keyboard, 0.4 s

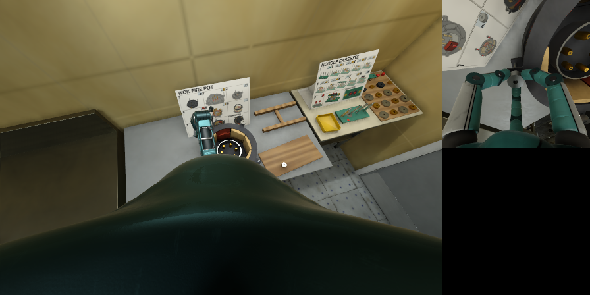R -106 777 442, 0 100 0, 39 0 -92, 22, tips 0 -21 151, 16 9 151, -17 10 152. Base. Camera 911, 0 91 41, 100 0 0

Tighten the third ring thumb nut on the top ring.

> q37 z6 thumb 0 -14 5 index 15 8 7 middle -15 9 7
